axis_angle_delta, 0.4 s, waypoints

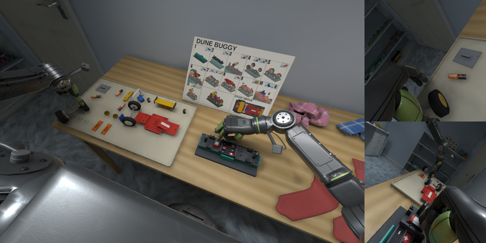R 422 9 78, -17 41 -90, -14 89 43, 0, tips 21 45 80, 17 48 125, 6 43 75, -10 40 66, -22 39 60. L 380 673 89, 0 0 -100, -42 -91 0, 75, tips 15 -1 124, 24 -92 126, 7 -92 125, -10 -41 66, -21 -39 60. Base. Head 22 55. Camera 89 30 625, 53 22 -82, 38 -93 0

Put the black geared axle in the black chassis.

right position: 0.0 0.0 -1.2; thumb: 0.0 0.0 0.0; index: 0.0 0.0 0.0; middle: 0.0 0.0 0.0; ring: 0.0 0.0 0.0; little: 0.0 0.0 0.0
left position: 0.0 0.0 -2.1; gripper: 7.6; thumb: 0.0 0.0 0.0; index: 0.0 0.1 0.0; middle: 0.0 0.0 0.0; ring: 0.0 0.0 0.0; little: 0.0 0.0 0.0
base: -0.1 0.0 0.0
head: -0.7 -0.2
